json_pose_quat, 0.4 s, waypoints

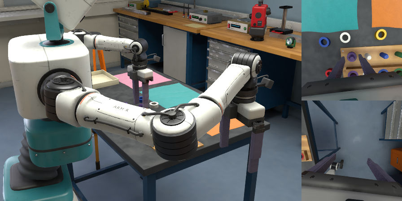R 485 -355 115, 0 0 -100, 0 -100 0, 128. L 431 309 16, 0 0 -100, 28 -96 0, 56. Base. Camera -26 -1048 628, 32 86 -39, 93 -35 -2
{"right": {"position": [0.485, -0.355, 0.115], "rotation": [0.000, 1.000, 0.000, 0.000], "gripper": 0.128}, "left": {"position": [0.431, 0.309, 0.016], "rotation": [0.001, 0.990, 0.141, 0.001], "gripper": 0.056}, "base": [0.000, 0.000, 0.000]}

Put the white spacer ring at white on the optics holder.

{"left": {"position": [0.459, 0.323, 0.052], "rotation": [-0.001, 0.992, 0.127, -0.001], "gripper": 0.062}}
